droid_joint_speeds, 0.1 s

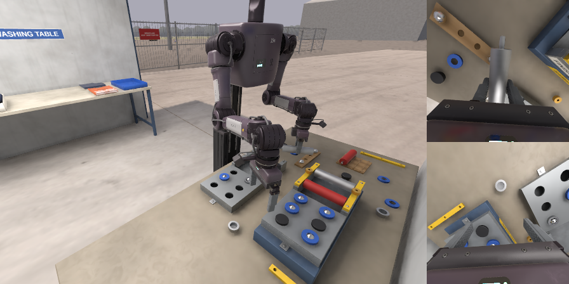R joints 14 8 17 91 13 -107 81, 490 -394 165, 0 0 -100, -93 38 0, 110. L joints -10 0 -23 108 -25 -100 84, 357 56 106, 0 0 -100, 61 -79 0, 37. Torso joints 915. Base. Camera 773 -809 619, -69 54 -48, 62 79 0

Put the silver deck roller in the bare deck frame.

[0.00, 0.00, 0.00, 0.00, 0.00, 0.00, 0.00, 0.00, 0.03, 0.13, -0.83, -0.04, -0.19, 0.01, 0.03, 0.75, 0.000, 0.000, 0.000, 0.00]
